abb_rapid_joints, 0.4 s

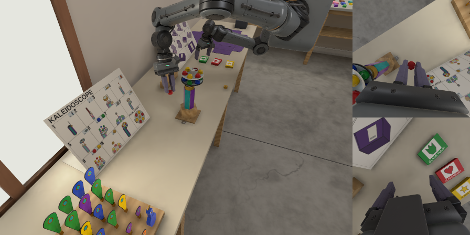R joints 10 11 -21 108 17 -107 38, 479 -204 93, 16 -10 -98, -56 -83 -1, 94. L joints 121 47 -139 95 -84 17 84, 437 444 236, -25 24 -94, 68 73 0, 20. Torso joints 466. Base. Camera 106 1159 778, 29 -68 -67, -92 -38 -1
T_ROB_R: MoveAbsJ [9.6,10.7,-20.6,107.9,17.5,-107.3,37.6], vmax, fine, tool0;
T_ROB_R: g_MoveTo 94.0;
T_ROB_L: MoveAbsJ [121.0,47.1,-139.4,95.1,-83.8,17.0,84.1], vmax, fine, tool0;
T_ROB_L: g_MoveTo 20.4;
Set_torso [465.8];
Set_base [0.0,0.0,0.0];

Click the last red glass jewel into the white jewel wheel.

T_ROB_R: MoveAbsJ [9.6,10.7,-20.5,107.9,17.5,-107.3,37.5], vmax, fine, tool0;
T_ROB_L: MoveAbsJ [128.1,39.5,-139.1,104.2,-81.8,30.5,109.8], vmax, fine, tool0;
T_ROB_L: g_MoveTo 0.3;
Set_base [0.2,-0.2,0.0];
